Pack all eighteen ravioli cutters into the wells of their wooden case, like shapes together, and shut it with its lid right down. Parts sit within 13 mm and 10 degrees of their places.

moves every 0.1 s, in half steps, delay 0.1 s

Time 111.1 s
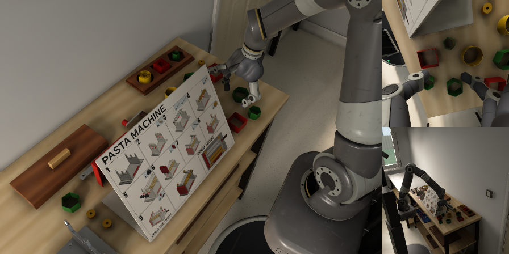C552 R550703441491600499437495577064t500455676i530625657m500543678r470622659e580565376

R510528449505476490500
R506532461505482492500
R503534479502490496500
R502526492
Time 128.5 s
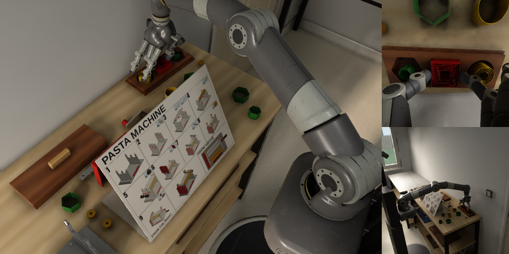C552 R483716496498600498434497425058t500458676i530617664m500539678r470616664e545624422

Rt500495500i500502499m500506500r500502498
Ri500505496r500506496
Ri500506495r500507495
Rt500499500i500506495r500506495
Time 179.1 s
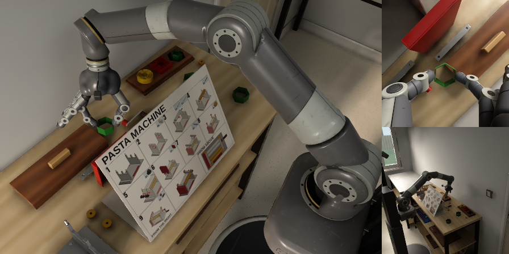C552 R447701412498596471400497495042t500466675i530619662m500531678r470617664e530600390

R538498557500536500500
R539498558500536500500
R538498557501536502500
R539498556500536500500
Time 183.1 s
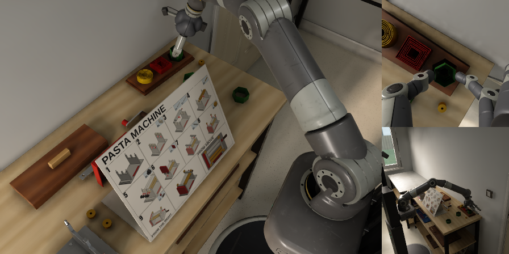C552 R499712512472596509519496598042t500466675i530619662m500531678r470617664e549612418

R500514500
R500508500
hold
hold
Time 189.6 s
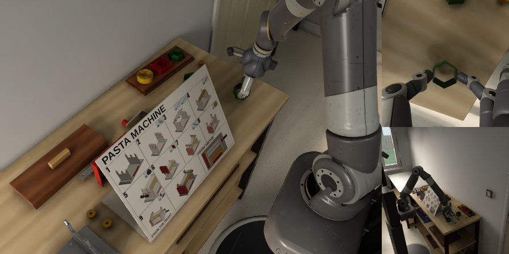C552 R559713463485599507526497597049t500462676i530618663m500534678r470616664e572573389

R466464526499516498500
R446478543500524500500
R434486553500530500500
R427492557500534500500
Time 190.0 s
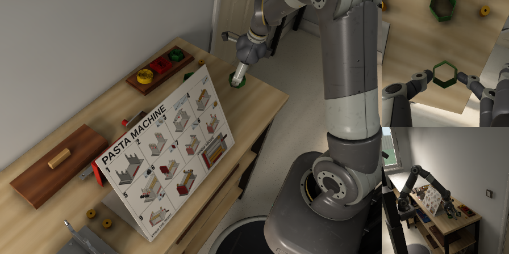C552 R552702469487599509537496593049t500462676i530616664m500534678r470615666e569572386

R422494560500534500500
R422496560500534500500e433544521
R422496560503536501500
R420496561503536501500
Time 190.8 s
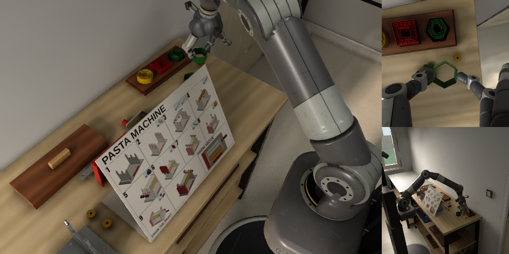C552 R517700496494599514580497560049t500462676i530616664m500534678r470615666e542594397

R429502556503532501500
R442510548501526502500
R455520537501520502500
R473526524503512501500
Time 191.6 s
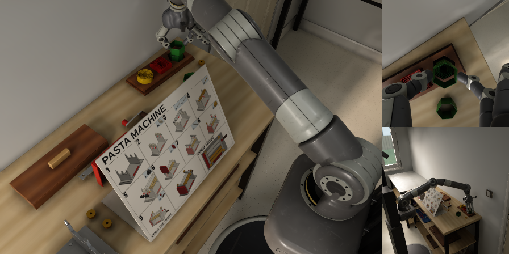C552 R498706511499599516595496532049t500462676i530616664m500534678r470615666e532620409

hold
hold
R498502501500498500500
R498506501
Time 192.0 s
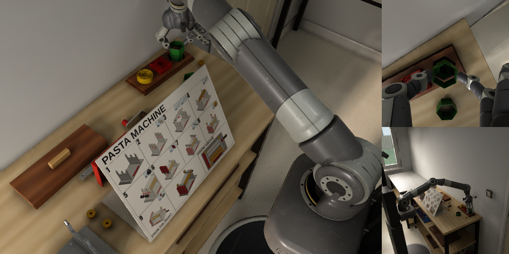C552 R498706511498599516594496533049t500462676i530616664m500534678r470615666e533619409

R499510503500498500500
R501512502
R500512500
R500514500
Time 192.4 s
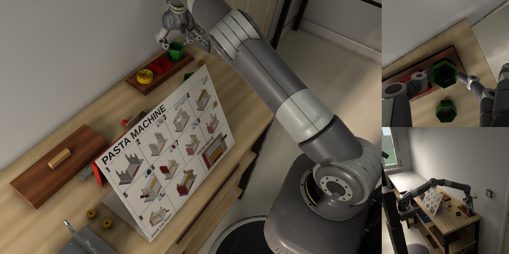C552 R498708512498599516594497534049t500462676i530616664m500534678r470615666e533620410

R500518500
R500522500
R500522500498502501500
R500520500
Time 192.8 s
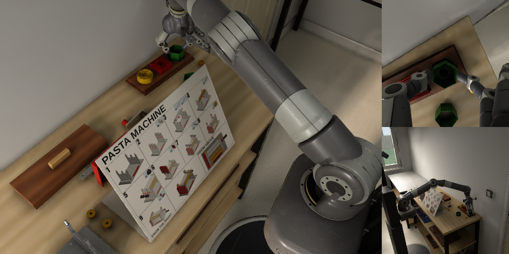C552 R498712512498599516594496534049t500462676i530616664m500534678r470615666e532622410

R500516500
R502510499
hold
R500500500
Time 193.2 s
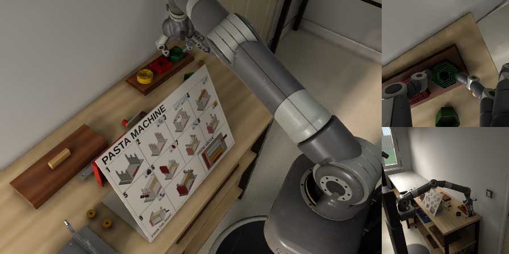C552 R498716512498599515594497533049t500462676i530616664m500534678r470615666e532623411

hold
hold
Ri500502498m500498500r500504497
Rt500501500i500501499m500499500r500501499
R500498500t500499500i500501500m500501500r500501500
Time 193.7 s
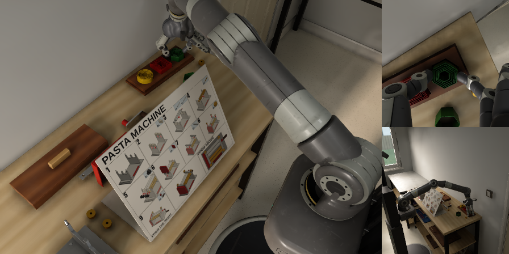C552 R498716512498599515594497533049t500462676i530616665m500534678r470615666e532624411

Rt500497500m500502500r500499501
Rt500496500m500504500r500499501
Rt500495500i500501500m500505500
Rt500491500i500505496m500510500r500504497
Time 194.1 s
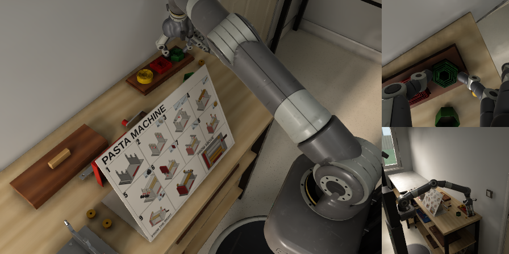C552 R498716512498599515594497533053t500460676i530616665m500536678r470615665e532623411

Ri500506495r500507494
Ri500506495
Ri500505496
R499498498i500505496r500505496
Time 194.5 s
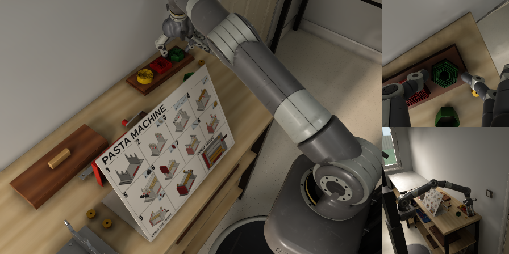C552 R498716512498599515594497533069t500453676i530619662m500545678r470618663e532623411

R499484498i500503497
R502468499r500505496
R504454495503498501500i500503497r500503497
R505448490503494501500r500502498
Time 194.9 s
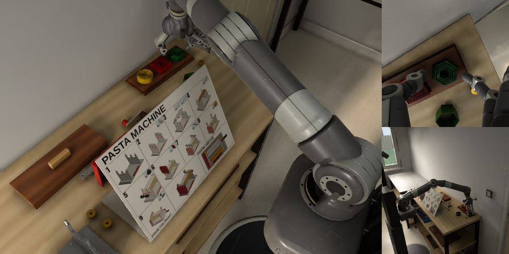C552 R498712512498599515594497533071t500452676i530622660m500546678r470622659e532622410

R510458475503488501500r500502498
R521478461504482502500r500504496
R529492444506474501500
R533496435507468503500
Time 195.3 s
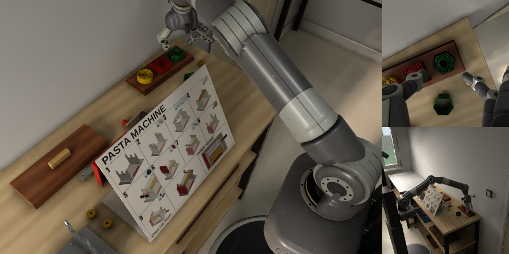C552 R501704507495598518591497542071t500452676i530622659m500546678r470622660e533609403

R534500429507466503500r500504496
R535502431505466504500
R533506432505466504500r500503497
R532508438505470504500
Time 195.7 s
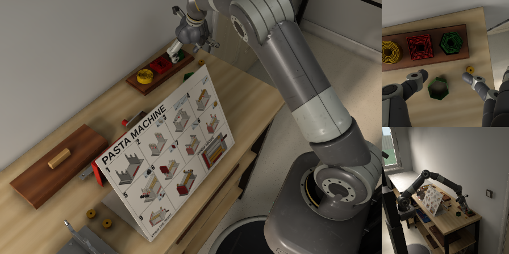C552 R508704492487597521577497564071t500452676i530622659m500546678r470622659e541591393

R525516449502476503500
R518524461501480502500
R511532479501488502500
R505530492
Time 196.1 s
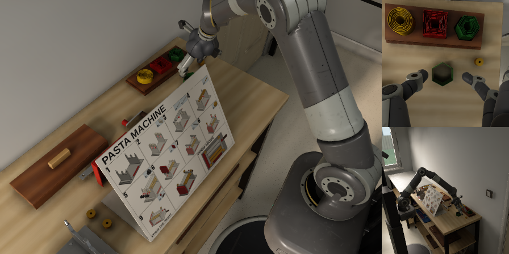C552 R513707480480596521563496578071t500452676i530622659m500546678r470621660e550582389

R503520498r500503497
hold
hold
Rr500503497
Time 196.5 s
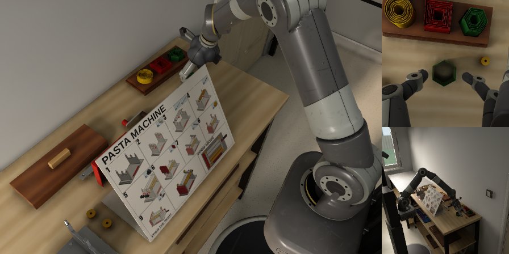C552 R514712479479595521562496579071t500452676i530622659m500546678r470620661e550583391

R498502501
R499508498
R499516498498498501500r500503497
R500522500
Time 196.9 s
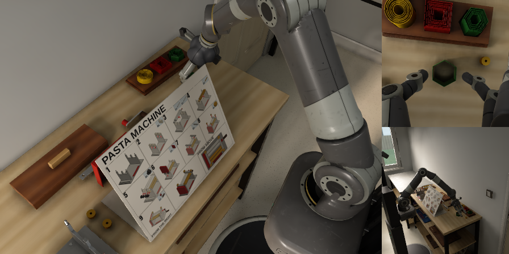C552 R514712479479596521562496579071t500452676i530622659m500546678r470619662e550583391

R501524502r500503497
R499520498r500503497
R499514498r500503497
hold
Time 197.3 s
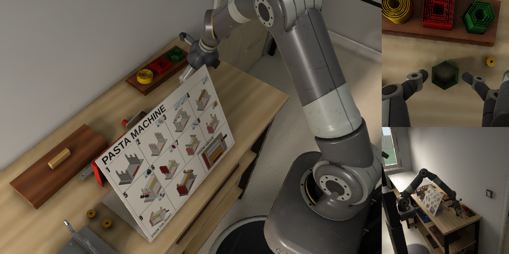C552 R514717479478596520561497579071t500452676i530622659m500546678r470617663e550586394

Rr500505496
R500500500
hold
Rt500504500i500503498m500496500r500506494
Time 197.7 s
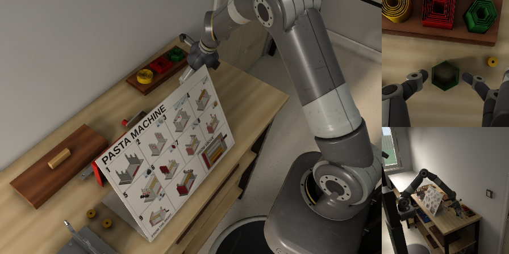C552 R514718479478596520561497579071t500452676i530622659m500546678r470618663e550586394

Rt500507500m500494500
Rt500502500i500500499m500497500r500502498
Rt500503500i500501499m500497500r500504496
Rt500505500m500495500
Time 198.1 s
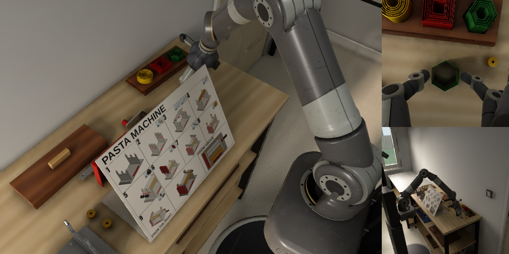C552 R514718479478596520561497579063t500456676i530624658m500542678r470620661e550586394

hold
Rt500505500m500495500
Rt500502499i500499501m500497499
R502498499i500496504m500497499r500503498
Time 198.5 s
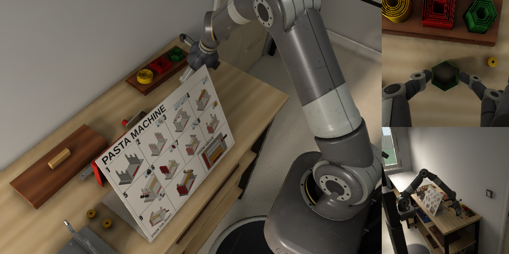C552 R514718479478596520561497579056t500459676i530625657m500539678r470620661e550586394

R502486499t500502499i500494505m500496499r500501499
R500470500t500503500
R498450501i500498502r500499501
R498440504500498500500i500497502r500497502
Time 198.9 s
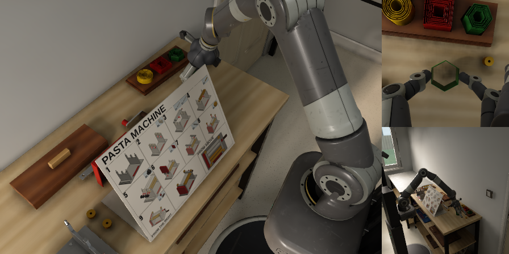C552 R514714479478596520561497579056t500459676i530619662m500538678r470620661e550584393

R495446515499494498500
R489458528499490498500i500498501r500498501
R479474546500482500500i500499501r500498502
R471484563500474500500
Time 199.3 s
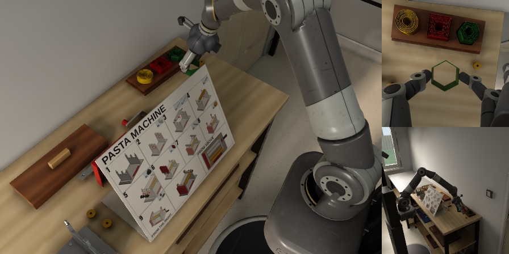C552 R512703483477596519556497583056t500459676i530616664m500538678r470617663e552582390

R468490577500470500500
R465492583500468500500r500501499
R467492579501468502500
R469496571501472502500
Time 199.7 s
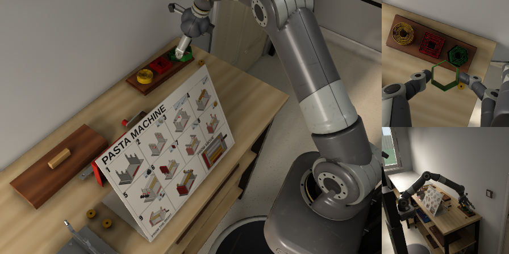C552 R504700500475596512535497594056t500459676i530616664m500538678r470617664e551592403

R476508555501478502500r500500499
R481520538501484502500r500498501
R489528521
R496528509501498502500
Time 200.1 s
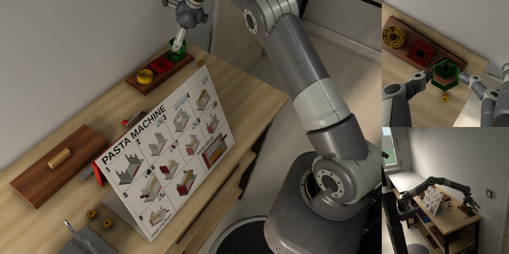C552 R499703511473596508520497598056t500459676i530616664m500538678r470616663e551606416

R499518503
hold
R501498497503500501500
hold
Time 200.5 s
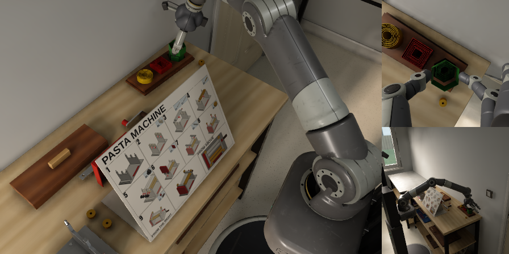C552 R499706511472596508520497598056t500459676i530616664m500538678r470616664e550609417

R500500500
hold
hold
R497502502498500501500
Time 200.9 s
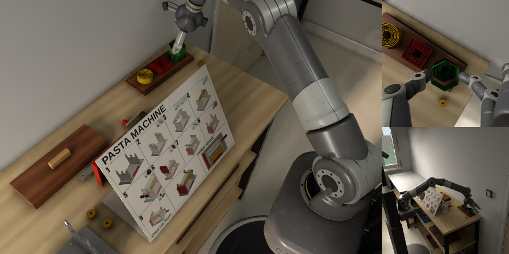C552 R499706511472596509519496598056t500459676i530616664m500538678r470616664e550608417

R495506503
R498510504
R498506501
R500506500
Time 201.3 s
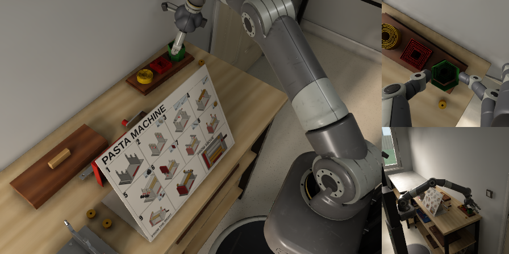C552 R498708512472596508519497598056t500459676i530616664m500538678r470616664e550610418

R500508500
R500512500
R500514500
R500516500
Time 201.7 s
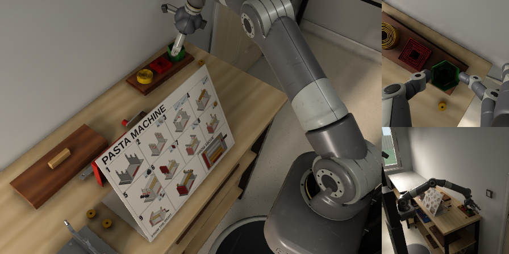C552 R498710512472596508519497598056t500459676i530616664m500538678r470616664e550611418

R500516500
R499516498
R499514498
R500512500
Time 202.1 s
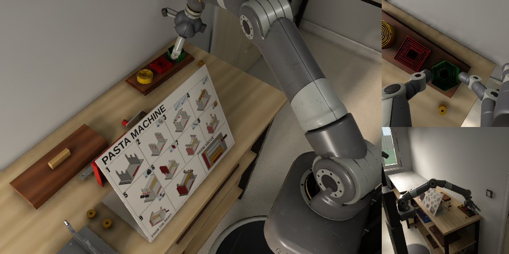C552 R498714512472596508519497598056t500459676i530616664m500538678r470616664e550613419

R500512500
R500510500
R502508499
hold
